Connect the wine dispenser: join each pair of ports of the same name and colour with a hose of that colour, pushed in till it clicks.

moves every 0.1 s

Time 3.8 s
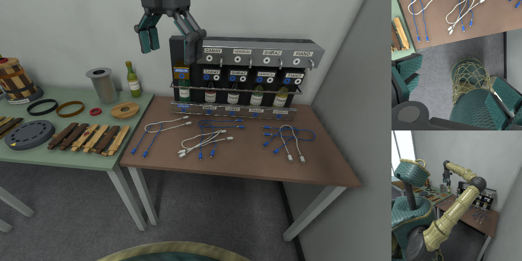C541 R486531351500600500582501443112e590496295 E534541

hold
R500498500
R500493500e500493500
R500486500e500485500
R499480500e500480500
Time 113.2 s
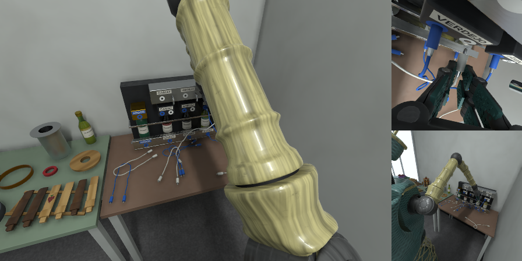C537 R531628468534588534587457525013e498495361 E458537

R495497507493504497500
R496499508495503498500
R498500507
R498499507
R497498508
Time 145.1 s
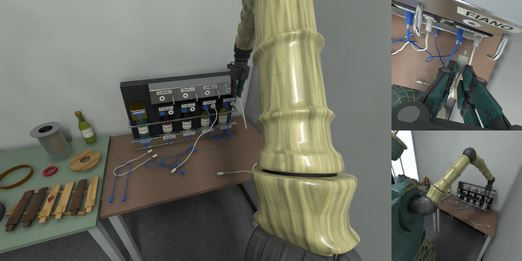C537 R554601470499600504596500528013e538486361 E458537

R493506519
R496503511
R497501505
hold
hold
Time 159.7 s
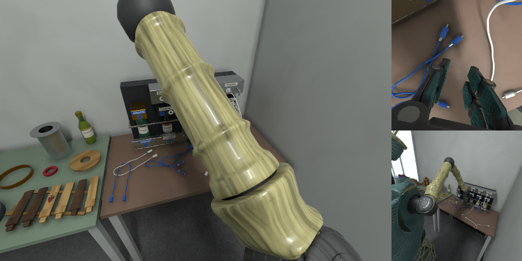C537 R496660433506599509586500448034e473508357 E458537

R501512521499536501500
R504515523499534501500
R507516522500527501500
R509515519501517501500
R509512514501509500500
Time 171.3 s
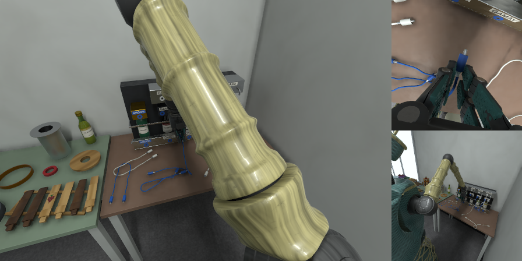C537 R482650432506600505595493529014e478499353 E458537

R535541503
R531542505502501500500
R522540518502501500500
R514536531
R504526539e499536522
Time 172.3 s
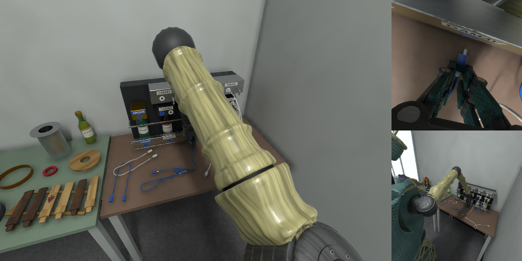C537 R494677457507600507596492527014e485527376 E458537

hold
R499499500
hold
hold
R498499504
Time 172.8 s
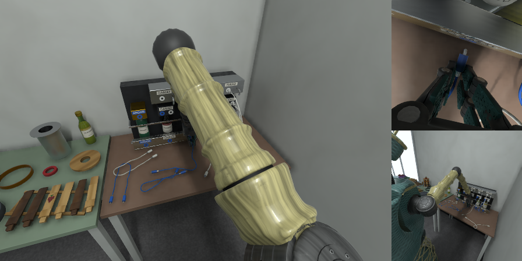C537 R494677458507599508596492527014e485528376 E458537

R496499508
R496499508
R497499507
R497499509501500500500
R496499511502500500500
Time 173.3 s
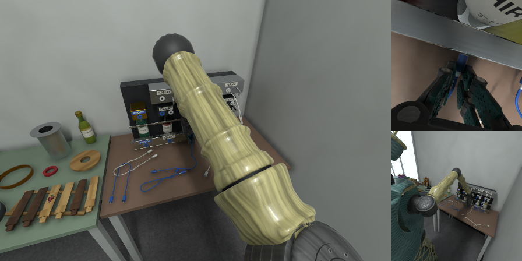C537 R492677462507600507596491527014e485531377 E458537

R496499513503500500500
R496499514
R496498512503500501500
hold
hold
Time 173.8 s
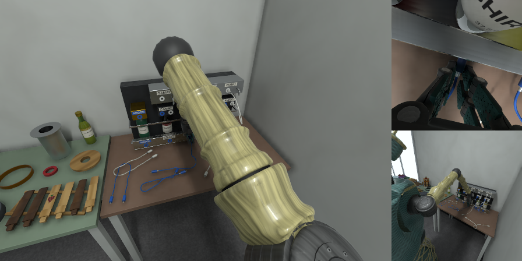C537 R492677464507600507596491526014e484532378 E458537

R499499504503499501500
R501499498502499500500
R501499497501500500500
R500499497
hold
hold
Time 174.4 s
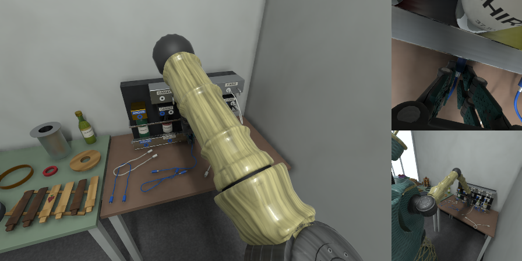C537 R492677463507599508596491526014e485531377 E458537

R500499497500500500510
hold
hold
hold
R501497495
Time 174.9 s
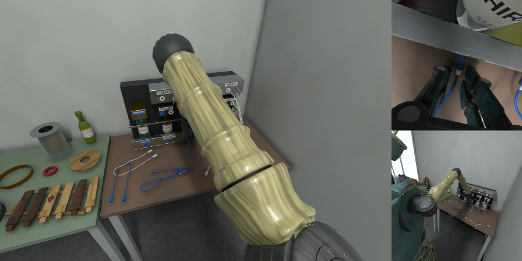C537 R492677462507599508596491526024e485531377 E458537

R503492486
R503483476500498500500
R501475467500496500500
R497469463500491500510
R491466464499483500500
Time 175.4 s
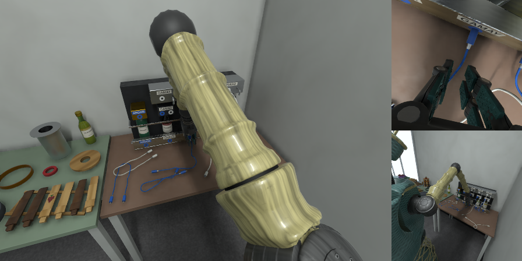C537 R493668449506599509594491533028e486515370 E458537

R486469466499476500500
R482477468499470500500
R480485469499466501500
R478490471498465501500e520480493
R477493473498464501500
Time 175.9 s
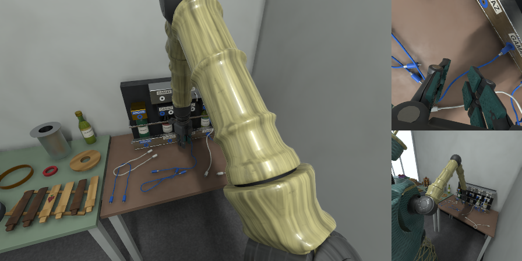C537 R483656431499599510561493579034e495498362 E458537

R475496474498464500500
R475497474499464500500
R473497475499464501500
R472498475498465501500
R471499475498465500500
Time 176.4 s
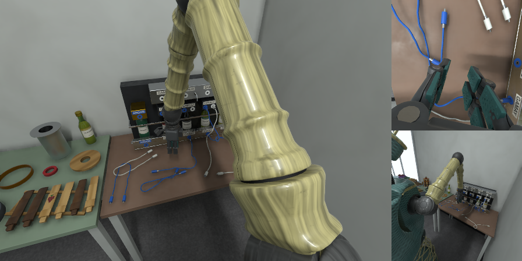C537 R469654418493600505497494600034e504494362 E458537

R469499475498464500500
R467498474498464500500
R467498474498465500500
R466499473498465500500e498505504
R464500472498464500500e494507504
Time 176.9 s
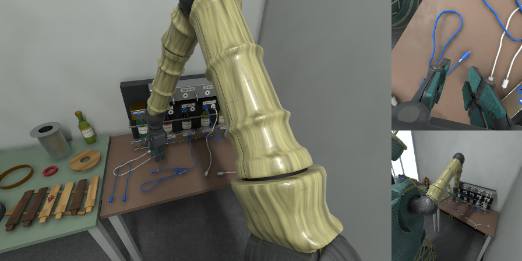C537 R451654404493600498435497576034e504495363 E458537

R463501471499464500500
R463503471499464500500
R462504470499464500500
R461508468499466499500
R460512465499469499500
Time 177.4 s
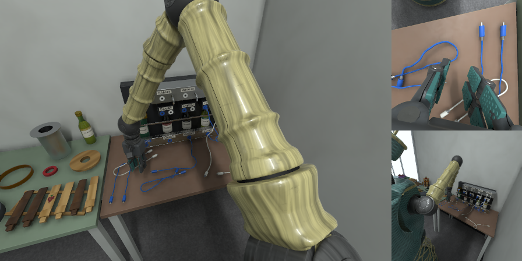C537 R430656387498600493401499517034e496501365 E458537

R462518464499475500500
R467522467499482500500
R476524474500488500500
R484522483500494501500
R491517490
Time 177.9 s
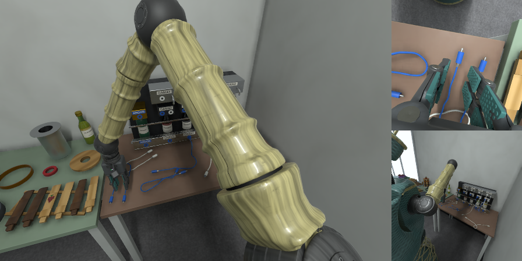C537 R415667372502600492401500485034e480511364 E458537

R495510495
R498505497500500500500
R499501499
hold
hold
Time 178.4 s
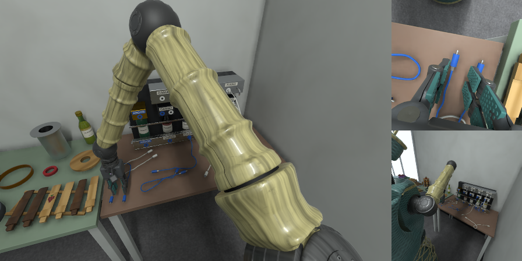C537 R413670371501600492401500485034e477513364 E458537

hold
R500500500
R501503501
R503508503500499500500
R504514504501499500500
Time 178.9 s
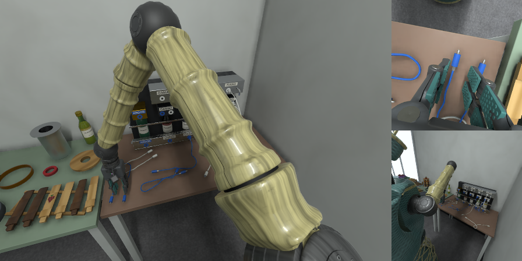C537 R414672372501600492401500485034e477514365 E458537

R503521503501499500500
R502523500501499500500
R501519500
R500512500
R500507500501500501500
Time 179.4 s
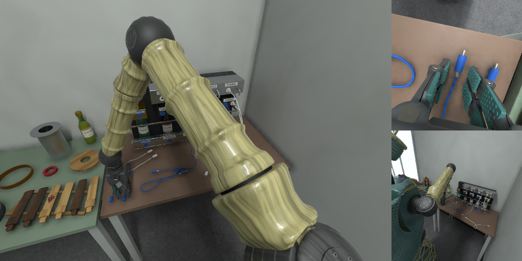C537 R415682372501600493401500483034e473521366 E458537

hold
R500501499
hold
hold
R500501500500500500466
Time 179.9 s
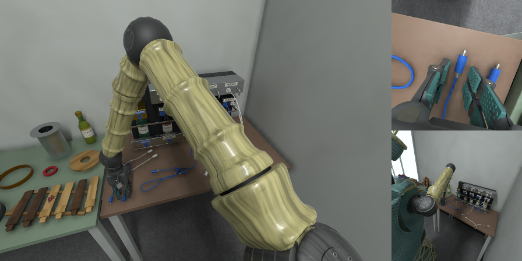C537 R415683372501600494401500483034e472521365 E458537

hold
hold
hold
hold
hold
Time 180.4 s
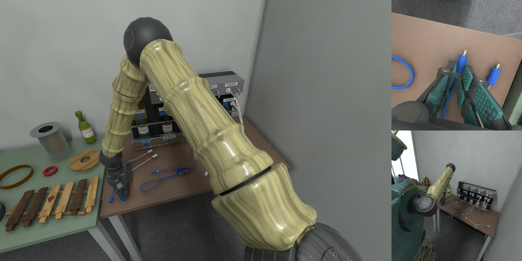C537 R415683372501600494401500483014e472521365 E458537

R500495499
R500485499
R502471499500502500500
R506459499500505500500e518468491
R515454499500512500500e523461487
